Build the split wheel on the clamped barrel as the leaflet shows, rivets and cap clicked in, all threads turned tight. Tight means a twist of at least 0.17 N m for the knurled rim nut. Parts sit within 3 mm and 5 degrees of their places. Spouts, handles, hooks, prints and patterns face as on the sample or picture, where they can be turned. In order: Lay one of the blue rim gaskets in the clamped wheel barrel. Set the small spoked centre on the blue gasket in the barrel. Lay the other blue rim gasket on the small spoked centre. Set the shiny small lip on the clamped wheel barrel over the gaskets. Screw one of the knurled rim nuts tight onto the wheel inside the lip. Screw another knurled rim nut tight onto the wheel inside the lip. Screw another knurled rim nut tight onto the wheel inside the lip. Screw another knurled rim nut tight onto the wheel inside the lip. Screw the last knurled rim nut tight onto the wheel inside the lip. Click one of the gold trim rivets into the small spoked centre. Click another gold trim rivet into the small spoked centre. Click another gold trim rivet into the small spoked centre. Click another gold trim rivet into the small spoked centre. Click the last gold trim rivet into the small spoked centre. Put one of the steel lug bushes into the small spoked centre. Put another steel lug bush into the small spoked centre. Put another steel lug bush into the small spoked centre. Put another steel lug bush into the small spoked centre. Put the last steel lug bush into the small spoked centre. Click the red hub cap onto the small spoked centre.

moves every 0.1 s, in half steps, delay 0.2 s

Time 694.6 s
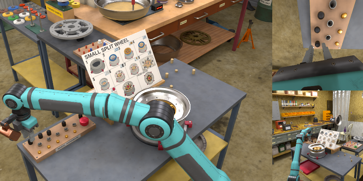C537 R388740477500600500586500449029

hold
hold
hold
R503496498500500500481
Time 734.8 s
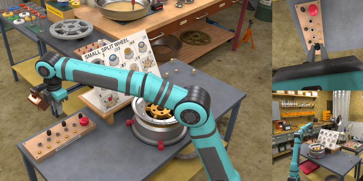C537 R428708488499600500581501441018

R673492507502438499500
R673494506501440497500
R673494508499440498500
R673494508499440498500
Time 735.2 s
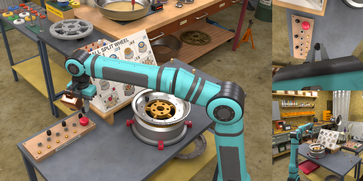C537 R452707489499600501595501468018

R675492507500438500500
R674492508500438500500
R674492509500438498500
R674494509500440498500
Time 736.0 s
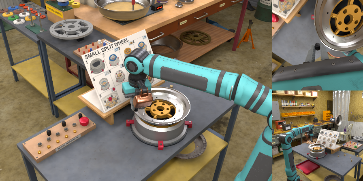C537 R510706492499600500592501539018

R630554506501458498500
R592568504501472498500
R555568503501484498500
R524548501
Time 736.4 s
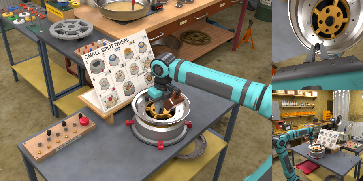C537 R531712493499600500580501560018

hold
hold
R501500498
hold
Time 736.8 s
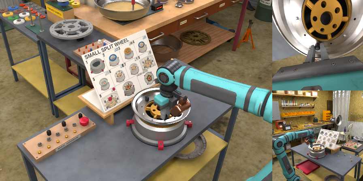C537 R536720494500600500577500564017

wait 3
R498498499
hold
hold
R500500497
hold
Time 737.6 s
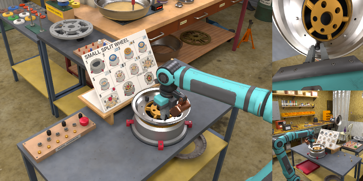C537 R535720494500600500577500564017

R500504497
R501508498
R501512498
R501514498
R501514498
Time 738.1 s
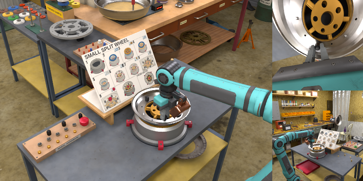C537 R535721493500600500577500564017

R501512498
R501498498
hold
hold
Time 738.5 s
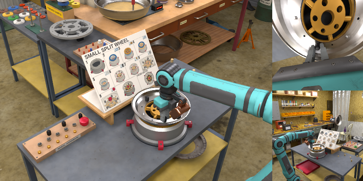C537 R535723493500600500577500564017

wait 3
R501498498500546500500
R501498498500592500500
R501498498500632500500
R501498498500646500500
R501498498500648500500
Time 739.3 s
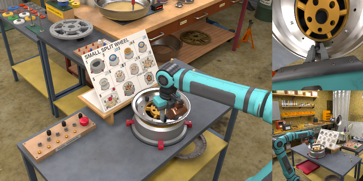C537 R535723493500600500592500540017

R500498498500650500500
R500498498500650502500
R499498498501650502500
R500498500501650502500
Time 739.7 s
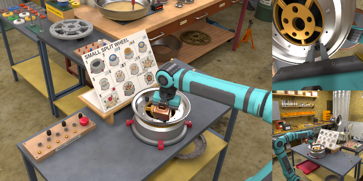C537 R535723493500600500587500451017

R501498499500650500500
R501498498500650500500
R501498498500650500500
R500498498500650500500
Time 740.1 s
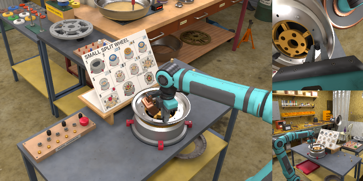C537 R535723493500600500522500402017

R500498498500650500500
R500498498500650500500
R499498498501650502500
R502498499501650502500
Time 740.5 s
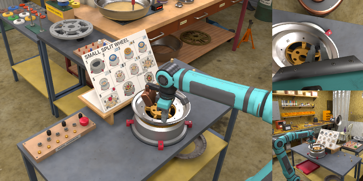C537 R535723493500600500442500419017

R501498499501650501500
R501498498500650500500
R501498498500648500500
R500498498500648500500
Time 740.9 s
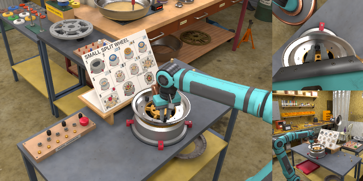C537 R535723493500600500401500489017

R500498498500648500500
R499498498500650500500
R499498498500650500500
R502498499500650500500
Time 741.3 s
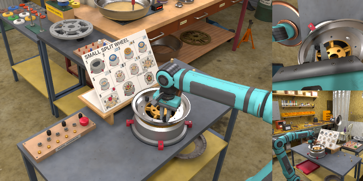C537 R535723493500600500418500557017

R501498498500650500500
R501498498500650500500
R500498498500642500500
R500498498500604500500
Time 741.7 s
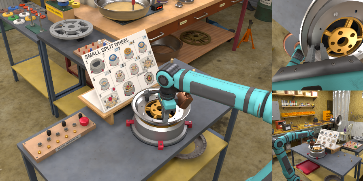C537 R535723493500600500498500600017

hold
hold
hold
hold
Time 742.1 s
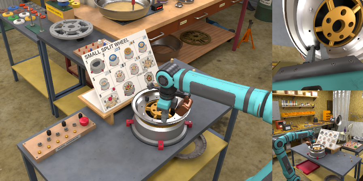C537 R535723493500600500542500591017

hold
R499498498500454500510
R499498498500408500507
R502498499500368500500
R502498500500356500500
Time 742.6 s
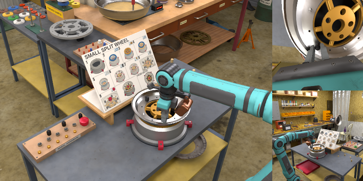C537 R535723493500600500533500594026

R502498498500352500500
R500498498500350500500
R501498498500350500500
R501498498500350500500
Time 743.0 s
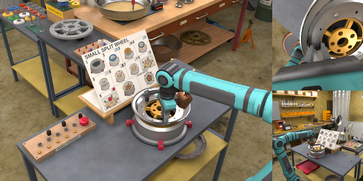C537 R535723493500600500456500590024

R501498499501350501500
R502498499501350502500
R502498499501350502500
R502498498500350500500
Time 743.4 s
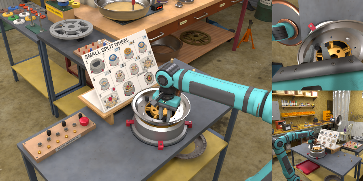C537 R535723493500600500407500537024

R502498498500350500500
R500498498500350500500
R501498498500350500500
R501498498500350500500
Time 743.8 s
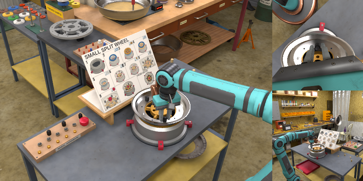C537 R535723493500600500415500447024

R502498499500350500500
R502498499500350500500
R502498499500350500500
R502498498500350500500
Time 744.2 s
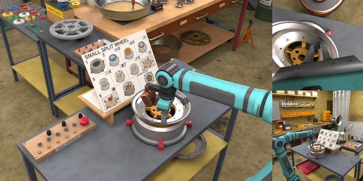C537 R535723493500600500473500404024

R500498498500350500500
R501498498500350500500
R501500498500350500500
R501500499500350500500
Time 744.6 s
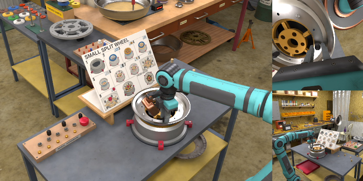C537 R535723493500600500562500421024

R502498499500352500500
R502498499500352500500
R500498500500350500500
R500498498500358498500
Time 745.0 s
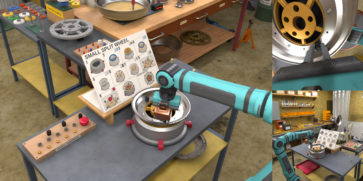C537 R535723493500600500599500483024

R500498498500396498500
R501498498500442500500
hold
hold
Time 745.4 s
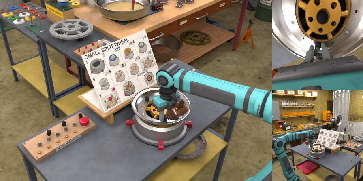C537 R535723493500600500582500557024

hold
R501498498501500498486
hold
hold
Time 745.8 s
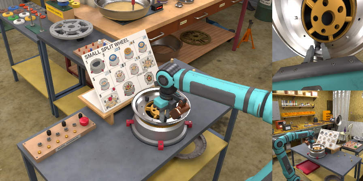C537 R535723493499600500576501565024

hold
R501498498500508500500
R501498498500546500500
R501498498500592500500
R501498498500628500500
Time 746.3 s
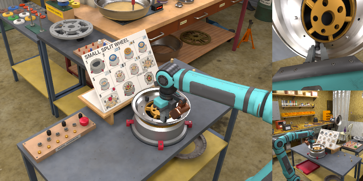C537 R535723493500600500577500563017

R501498498500644500500
R501498498500648500500
R500498498500650500500
R500498498500650500500
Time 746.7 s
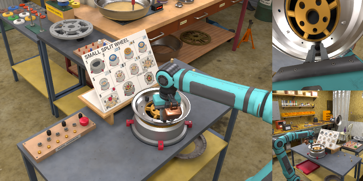C537 R535723493500600500599500512017

R499498498500650500500
R501498497500650500500
R500498497500650500500
R500498497500650500500
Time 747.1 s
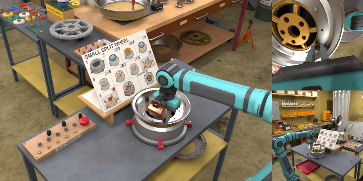C537 R536723493500600500568500427017

R499498497500650500500
R498498498500650500500
R500498498500650500500
R500498498500650502500
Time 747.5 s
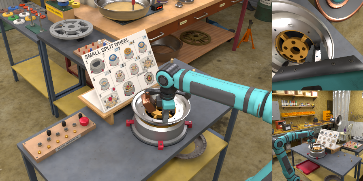C537 R536723493500600500501500400017

R499498498501650502500
R500498500501650502500
R500498500500650500500
R500498500500650500500
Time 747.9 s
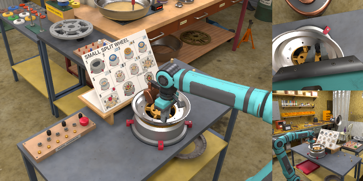C537 R536723493500600500427500432017

R500498500500650500500
R500498500500650500500
R500498500500650500500
R500498500500650500500
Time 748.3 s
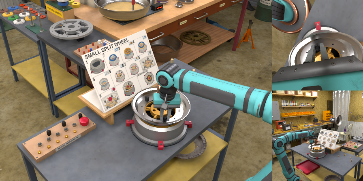C537 R535723493500600500402500519017

R500498500500650500500
R502498499500650500500
R501498498500650500500
R501498498500650500500
